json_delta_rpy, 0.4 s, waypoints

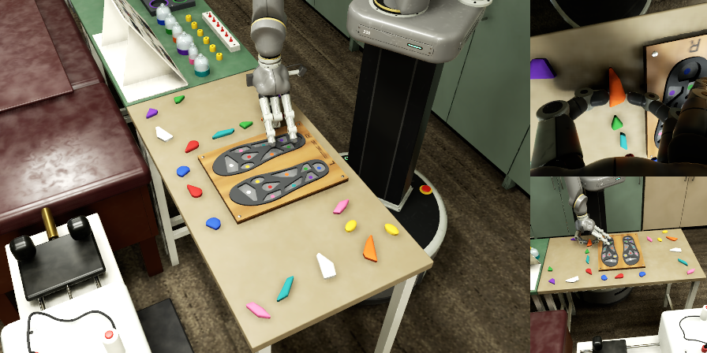R 301 -228 9, 8 8 -99, 69 71 11, 27, tips 0 -27 158, 30 123 159, 0 24 160, -30 125 156. Base. Camera 1303 375 986, -59 -37 -72, -52 85 -1

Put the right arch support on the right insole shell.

{"arm": {"position": {"x": -0.1, "y": 0.2, "z": 0.4}, "grip": 0.10, "thumb": {"thumb_x": 0.0, "thumb_y": 6.2, "thumb_z": 0.0}, "index": {"index_x": 0.0, "index_y": 2.2, "index_z": -2.1}, "middle": {"middle_x": 0.0, "middle_y": -6.8, "middle_z": 0.1}, "ring": {"ring_x": 0.0, "ring_y": 0.1, "ring_z": -0.1}}, "base": {"forward": 0.1, "left": 0.0, "turn_left": 0.0}}
